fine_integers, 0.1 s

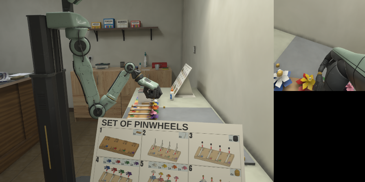R 516 111 123, 14 16 -98, 92 -38 7, 1, tips 22 41 128, 24 68 130, 8 54 76, -13 51 67. Base. Camera 476 -1281 498, -5 97 -22, 100 5 -2
51598,11125,12279,-25524,-17130,-3163,78,2196,4118,12802,2447,6836,13021,846,5375,7609,-1335,5114,6704,0,0,0

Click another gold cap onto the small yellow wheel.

51512,12986,11744,-25448,-17067,-3267,0,2328,5090,12370,2587,5956,12580,847,5329,7628,-1333,5118,6696,19,-2,1
